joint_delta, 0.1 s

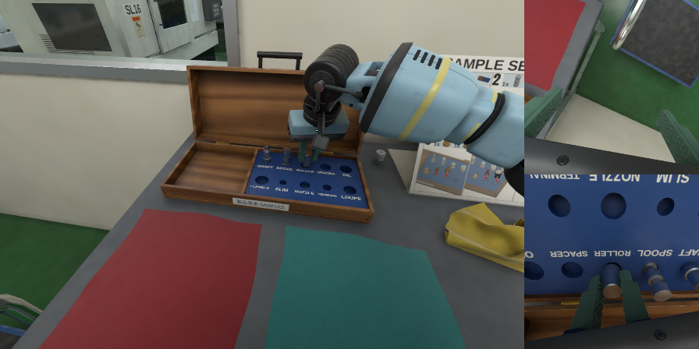R joints 131 26 -86 78 -99 88 -128, 666 -155 62, 26 -1 -97, 2 100 -1, 21. L joints 16 127 40 96 127 -99 29, 461 381 249, 0 0 -100, 0 100 0, 110. Torso joints 260. Base. Head -5 40. Camera 242 -7 369, 76 -7 -64, -9 -100 0

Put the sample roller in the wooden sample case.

R498500499501498498500494 B500500500 E501500
